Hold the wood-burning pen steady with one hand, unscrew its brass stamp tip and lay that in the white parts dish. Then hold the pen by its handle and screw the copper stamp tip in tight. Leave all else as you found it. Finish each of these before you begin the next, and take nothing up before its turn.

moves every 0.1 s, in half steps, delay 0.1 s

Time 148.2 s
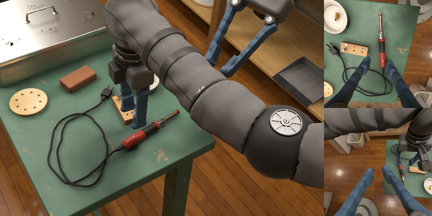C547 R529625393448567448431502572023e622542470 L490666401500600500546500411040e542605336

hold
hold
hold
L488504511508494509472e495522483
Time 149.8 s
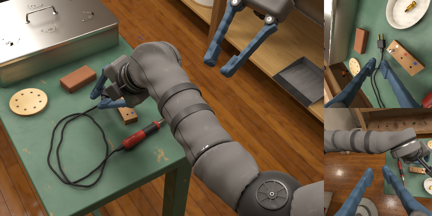C547 R529625393448567448431502572023e622542470 L468677421450577539560563452012e542625322

L488528511
L484514515
L478506520
L476500524
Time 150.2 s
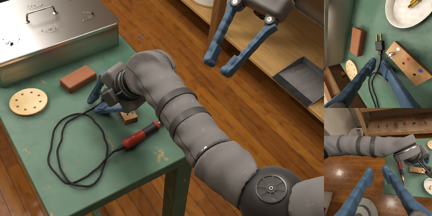C547 R529625393448567448431502572023e622542470 L465682423450577540560564452012e543628328

L477498523
L481500517
L485500513
L491500508
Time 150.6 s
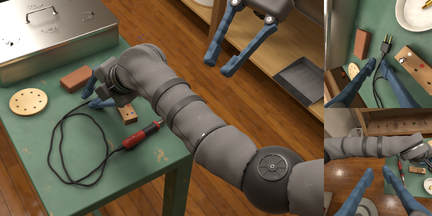C547 R529625393448567448431502572023e622542470 L461682427450577540560564452012e545626335

hold
hold
hold
hold
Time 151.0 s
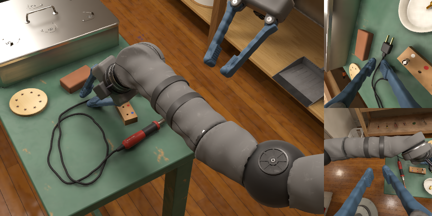C547 R529625393448567448431502572023e622542470 L461682427450577540560564452012e545626336

hold
L503492497
L507482493500500500512
L513462488
